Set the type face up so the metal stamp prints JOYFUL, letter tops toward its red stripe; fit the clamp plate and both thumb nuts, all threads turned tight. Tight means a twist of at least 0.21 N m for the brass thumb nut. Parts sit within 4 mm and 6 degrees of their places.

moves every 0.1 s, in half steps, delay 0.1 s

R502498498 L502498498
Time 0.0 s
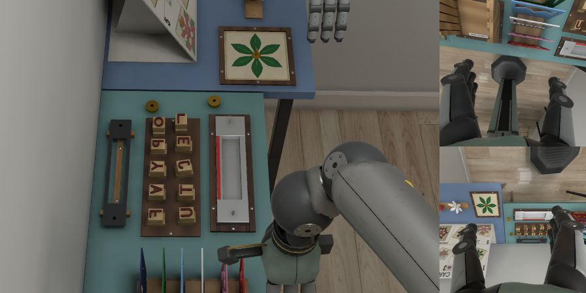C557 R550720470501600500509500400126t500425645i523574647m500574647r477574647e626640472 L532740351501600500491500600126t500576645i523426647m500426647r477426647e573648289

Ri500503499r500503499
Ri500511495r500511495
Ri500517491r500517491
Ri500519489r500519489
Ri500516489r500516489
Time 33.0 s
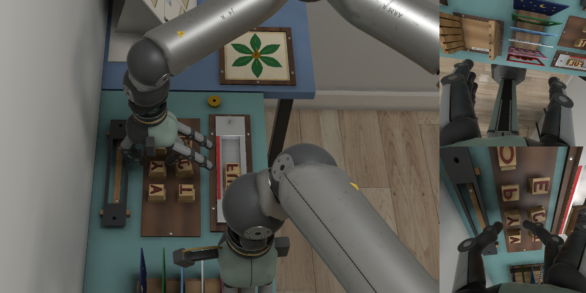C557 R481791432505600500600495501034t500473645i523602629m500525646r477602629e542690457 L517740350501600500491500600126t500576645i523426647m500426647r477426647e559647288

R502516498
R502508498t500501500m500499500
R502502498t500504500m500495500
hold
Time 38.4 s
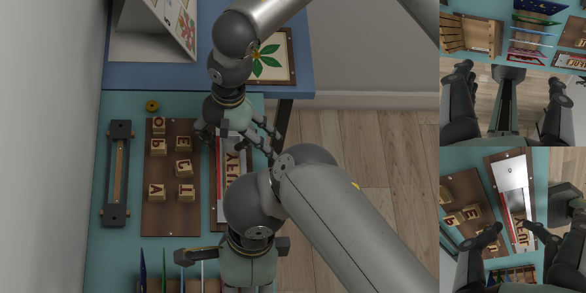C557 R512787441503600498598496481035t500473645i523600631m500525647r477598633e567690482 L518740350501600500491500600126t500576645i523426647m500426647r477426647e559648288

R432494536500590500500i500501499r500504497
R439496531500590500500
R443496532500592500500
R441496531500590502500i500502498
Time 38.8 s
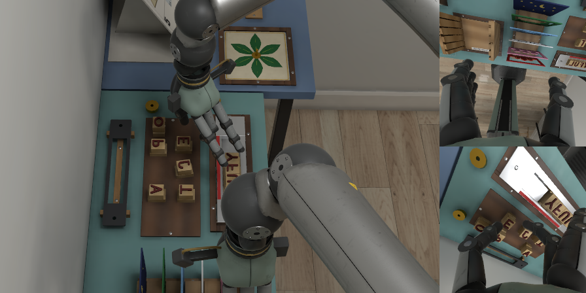C557 R497786449503600496564495423035t500473645i523601631m500525647r477603629e561690478 L517740350501600500491500600126t500576645i523426647m500426647r477426647e559648288

R434498534500590502500e463506468
R439506533498576500500
R450516527500552500500
R471516515502528502500
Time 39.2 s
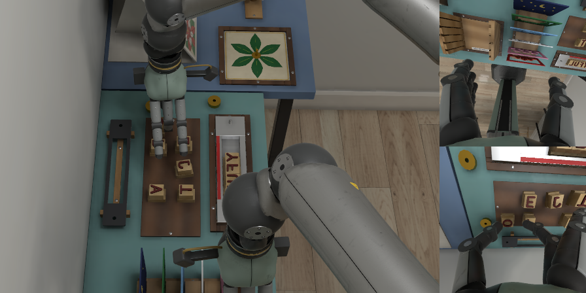C557 R484787457501600494509494401035t500473645i523600631m500525647r477603629e554692472 L517740350501600500491500600126t500576645i523426647m500426647r477426647e559647288

R491504504502510502500
hold
hold
hold
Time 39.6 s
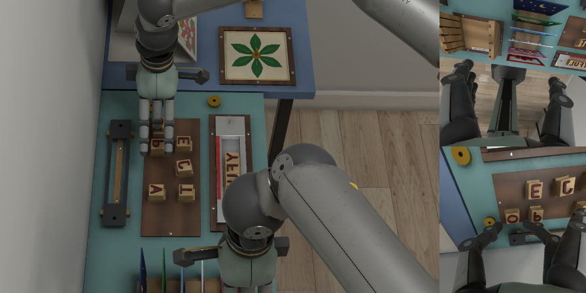C557 R481789458500600495501495400035t500473645i523600631m500525647r477603629e552694470 L518740350501600500491500600126t500576645i523426647m500426647r477426647e559647288

hold
R503510496500498500500
R505522497
R504524499500498500500
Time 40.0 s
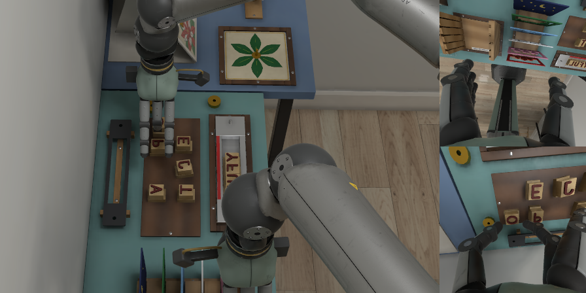C557 R481791458500600495502495400035t500473645i523600631m500525647r477603629e552694470 L517740350501600500491500600126t500576645i523426647m500426647r477426647e559647288

R502522498
R503516496
R503508496t500502500i500502498m500498500
R502502498t500505500m500495500
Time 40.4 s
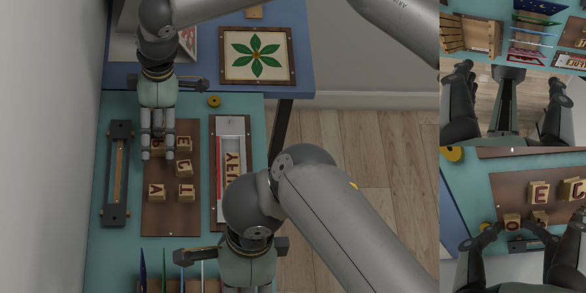C557 R481795458500600495503495400035t500473645i523600631m500525647r477603629e551697470 L517740350501600500491500600126t500576645i523426647m500426647r477426647e559647288

Rt500505500m500495500
R502498498t500505500m500495500
Rt500503499m500495498
Rt500510497i500500499m500484495r500498502
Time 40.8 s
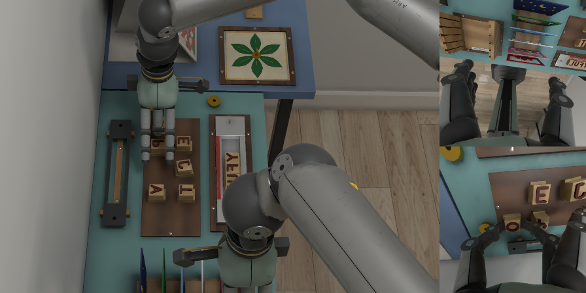C557 R481796458500600495503495400025t500478645i523600632m500520647r477603629e551697469 L517740350501600500491500600126t500576645i523426647m500426647r477426647e559647288

R502492498t500516493i500497502m500475489r500494505
R502470498t500517493i500494504m500475489r500492506
R509446496500496500500i500495504m500477490r500493506
R533440488500474500500t500516494i500497502r500494505
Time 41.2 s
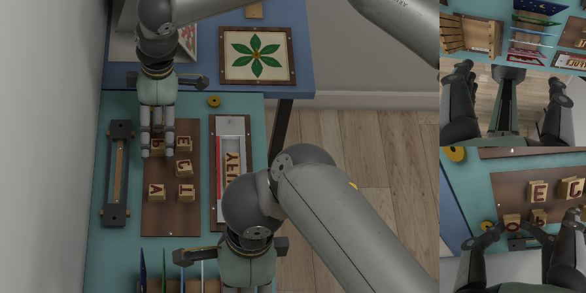C557 R481792458500600495503495400021t500479644i523592638m500518646r477596635e551696470 L517740350501600500491500600126t500576645i523426647m500426647r477426647e559647288

R559450481500448500500t500515495m500478491r500493504
R568470477500430500500i500499501e537474530
R565490478500420500500i500497502r500497502
R561498477502418498500
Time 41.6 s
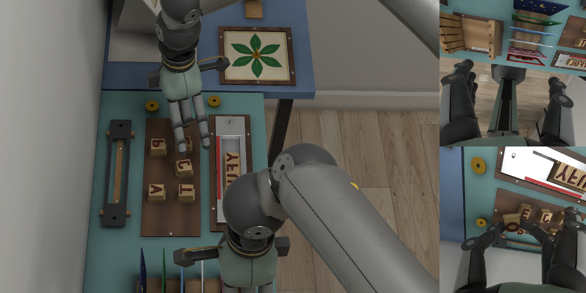C557 R493783454501600495544495410021t500479644i523590639m500518646r477586642e559690476 L518740350501600500491500600126t500576645i523426647m500426647r477426647e559647288

R560498477502418498500t500514495i500498501m500479492
R560498477500418498500m500480492
R561500479500418498500t500513495i500499501
R566506476500418500500i500497501e522500514
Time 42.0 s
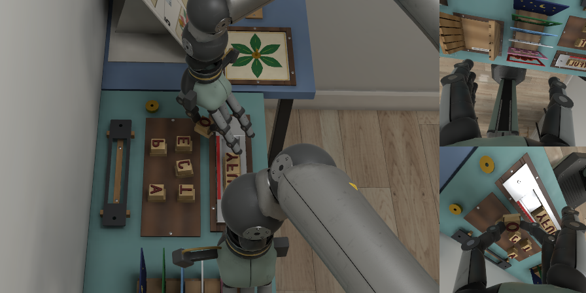C557 R506783449504600498588495453021t500479644i523587641m500518646r477586642e565689481 L517740350501600500491500600126t500576645i523426647m500426647r477426647e559648288

R568516475500422500500t500513496i500498501m500481493e522502514
R551532481500446500500e511508508
R524542490500476500500i500497501
R509530496500492498500t500512496i500497501
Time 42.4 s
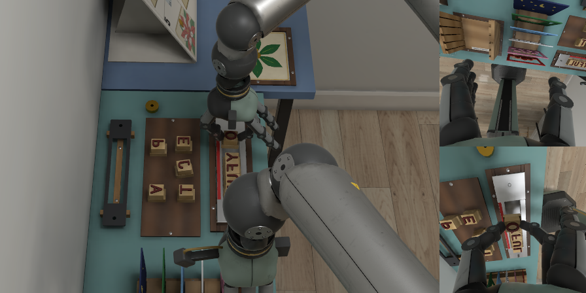C557 R518789445505600500600495499022t500479644i523585642m500518646r477587642e570690484 L518740350501600500491500600126t500576645i523426647m500426647r477426647e559647288

Ri500497501m500482493
Rt500511496i500496502m500483493
Ri500496502m500484494
Rt500510496
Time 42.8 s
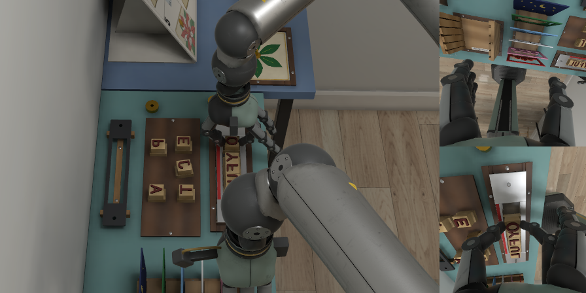C557 R518791445506600500600494501022t500479644i523580644m500519646r477587642e569691484 L517740350501600500491500600126t500576645i523426647m500426647r477426647e558647288

hold
R503498496
R503500494498500502500
R502502492
R503506494t500512496m500482493
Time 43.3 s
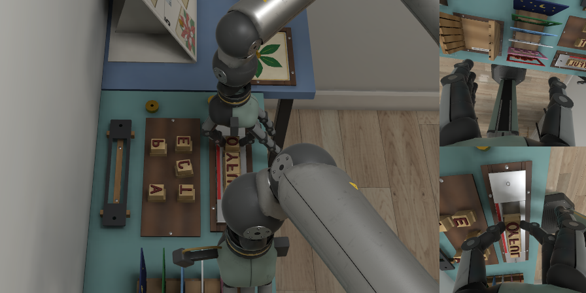C557 R518791444505600499600495501022t500479644i523578645m500518646r477587642e570691484 L517740350501600500491500600126t500576645i523426647m500426647r477426647e559647288

R502508498
R502510498
R502508498
R502508498
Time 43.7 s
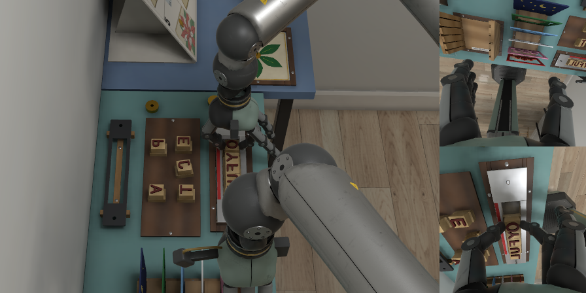C557 R518794444505600499600495501022t500479644i523578645m500518646r477587641e569692484 L517740350501600500491500600126t500576645i523426647m500426647r477426647e559647288

R501504496
hold
R502498498
R502498498
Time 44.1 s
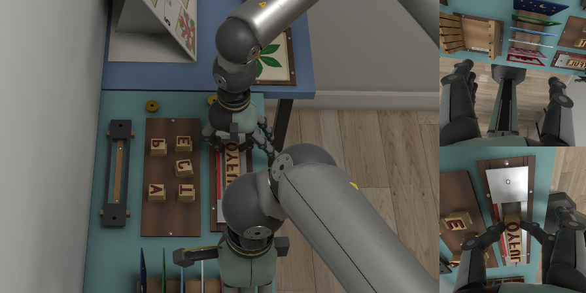C557 R518795444505600499600495501022t500479644i523578645m500518646r477587641e569692484 L517740350501600500491500600126t500576645i523426647m500426647r477426647e559647288

Rt500510497m500485495r500502499
Rt500504499m500494498r500501500
Rt500499500m500500501
Rm500501500r500499501
Rt500499500
